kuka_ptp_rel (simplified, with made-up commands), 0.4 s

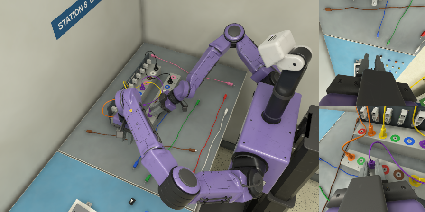R joints 114 38 53 119 -129 -44 94, 551 -52 63, 66 38 -65, 50 -87 0, 21. L joints 137 42 57 94 -28 -111 -11, 518 238 232, 7 11 -99, -100 -2 -7, 21. Torso joints 700. Base. Camera 149 740 1149, 27 -59 -76, -91 -42 0

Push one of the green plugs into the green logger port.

R: PTP_REL {A1 3.93, A2 0.29, A3 -0.52, A4 1.08, A5 5.05, A6 0.41, A7 -2.85}
L: PTP_REL {A1 1.69, A2 -0.94, A3 -1.36, A4 3.84, A5 -0.78, A6 -0.86, A7 2.68}
